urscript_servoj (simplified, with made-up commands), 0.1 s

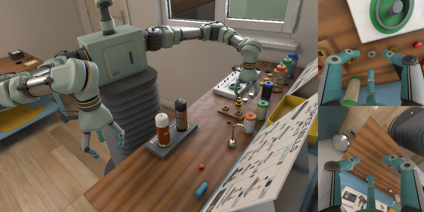R joints 105 44 -89 94 -123 124 71, 515 -258 236, 0 0 -100, -43 90 0, 60, tips 0 -38 146, 33 19 146, -33 19 146. L joints 73 77 -80 93 -126 101 105, 426 522 53, 1 0 -100, -51 86 0, 60, tips 0 38 146, 33 -19 146, -34 -19 146. Torso joints 323. Base. Camera 1023 -326 680, -73 39 -56, 54 84 -11
right: servoj([1.8276, 0.7715, -1.5594, 1.6335, -2.1392, 2.1716, 1.2436])
right: rq_move(147)
right: set_thumb([0.000, -0.038, 0.146])
right: set_index([0.033, 0.019, 0.146])
right: set_middle([-0.033, 0.019, 0.146])
left: servoj([1.2808, 1.3502, -1.3888, 1.6253, -2.1905, 1.7632, 1.8371])
left: rq_move(147)
left: set_thumb([0.000, 0.038, 0.146])
left: set_index([0.033, -0.019, 0.146])
left: set_middle([-0.034, -0.019, 0.146])
set_torso([0.323])
set_base([0.000, 0.000, 0.0000])

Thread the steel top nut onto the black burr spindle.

right: rq_move(146)
left: servoj([1.2606, 1.3386, -1.3947, 1.6118, -2.1897, 1.7415, 1.8461])
left: rq_move(163)
left: set_thumb([0.000, 0.031, 0.146])
left: set_index([0.027, -0.015, 0.146])
left: set_middle([-0.028, -0.016, 0.146])
set_base([0.000, 0.000, -0.0003])
